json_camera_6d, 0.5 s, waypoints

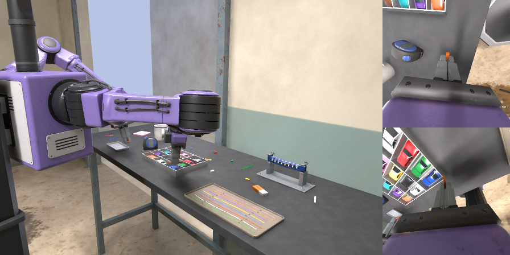R -61 122 1010, -13 91 39, 18 41 -90, 3. L -303 59 1274, 21 95 25, -81 31 -50, 6. Base. Camera 434, 0 -97 -24
{"right": {"position": [-0.061, 0.122, 1.010], "rotation": [0.975, 0.043, 0.219, 0.183, 0.406, -0.895], "gripper": 0.003}, "left": {"position": [-0.303, 0.059, 1.274], "rotation": [0.549, 0.102, -0.830, -0.810, 0.310, -0.498], "gripper": 0.006}, "base": [0.000, 0.000, 0.000]}

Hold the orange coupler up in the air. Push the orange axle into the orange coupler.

{"right": {"position": [-0.182, 0.066, 1.112], "rotation": [0.733, -0.045, 0.679, 0.538, 0.650, -0.537], "gripper": 0.000}, "left": {"position": [-0.292, -0.006, 1.260], "rotation": [0.034, 0.120, -0.992, -0.860, 0.509, 0.032], "gripper": 0.000}, "base": [0.000, 0.000, 0.000]}
